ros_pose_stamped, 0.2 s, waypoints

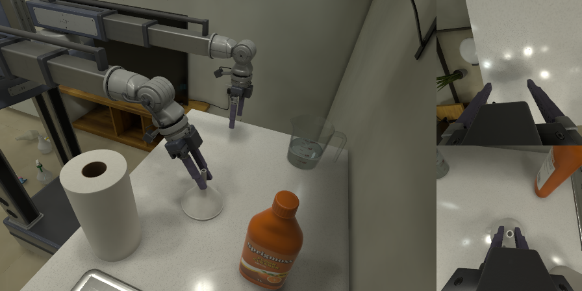R 823 -179 1003, 50 -1 -87, -1 -100 0, 23. L 793 170 972, 0 0 -100, 0 -100 0, 80. Camera 990 -594 1479, -25 74 -63, 93 36 6
right_pose: {position: {x: 0.8233, y: -0.1790, z: 1.0034}, orientation: {x: 0.966, y: -0.005, z: 0.258, w: 0.002}}
right_gripper: {position: 0.0231}
left_pose: {position: {x: 0.7932, y: 0.1701, z: 0.9716}, orientation: {x: -1.000, y: 0.000, z: 0.001, w: 0.000}}
left_gripper: {position: 0.0800}

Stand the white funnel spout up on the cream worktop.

right_pose: {position: {x: 0.8231, y: -0.1790, z: 1.0040}, orientation: {x: 0.966, y: -0.005, z: 0.259, w: 0.002}}
right_gripper: {position: 0.0150}
left_pose: {position: {x: 0.7933, y: 0.1702, z: 0.9715}, orientation: {x: -1.000, y: 0.000, z: 0.000, w: 0.000}}
